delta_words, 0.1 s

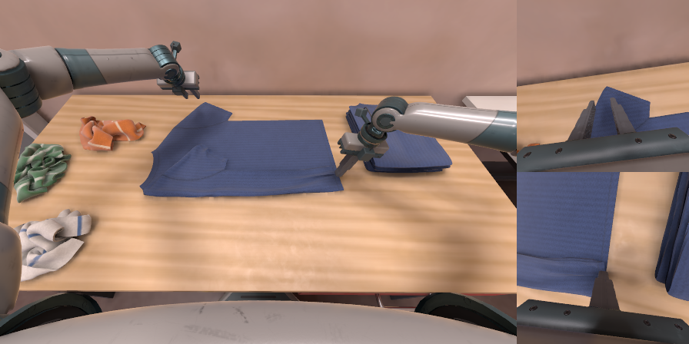R 284 604 418, -17 98 0, 98 17 1, 0. L -270 519 740, 0 81 58, 100 0 0, 36. Base. Head 0 55. Camera 1428, 0 82 57, 100 0 0

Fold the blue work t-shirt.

R right 15 up 10 away 13 tipaway 0 open 15 L right 2 down 1 away 5 E501500
